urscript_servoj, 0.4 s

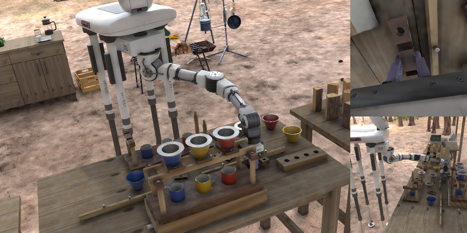R joints -37 82 95 55 -86 -82 84, 896 110 31, 0 1 -100, -98 21 0, 27. Torso joints 659. Base. Camera 1960 -831 1010, -79 43 -45, 53 84 -12
servoj([-0.6440, 1.4397, 1.6580, 0.9535, -1.5020, -1.4264, 1.4626])
rq_move(192)
set_torso([0.659])
set_base([0.000, 0.000, 0.0000])

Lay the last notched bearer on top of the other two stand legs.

servoj([-0.8265, 1.5422, 1.6181, 1.3147, -1.5498, -1.5208, 1.0490])
rq_move(213)
set_base([0.000, 0.000, 0.0001])
